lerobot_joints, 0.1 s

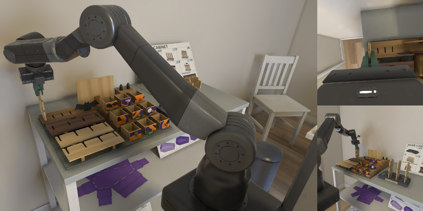R joints -30 63 38 -11 62 34, 784 297 153, 34 0 -94, -1 -100 0, 4. Torso joints 469. Base. Camera -162 448 547, 68 -58 -45, -62 -78 7
{"j1.pos": -29.8, "j2.pos": 63.0, "j3.pos": 37.8, "j4.pos": -11.3, "j5.pos": 62.1, "j6.pos": 34.1, "grip.pos": 4, "t1.pos": 468.8, "forward.pos": 0.0, "left.pos": 0.0, "turn_left.pos": 0.0}

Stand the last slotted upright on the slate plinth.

{"j1.pos": -30.1, "j2.pos": 61.0, "j3.pos": 38.1, "j4.pos": -11.2, "j5.pos": 63.9, "j6.pos": 34.1, "grip.pos": 0, "t1.pos": 468.8, "forward.pos": -0.1, "left.pos": -0.2, "turn_left.pos": 0.0}
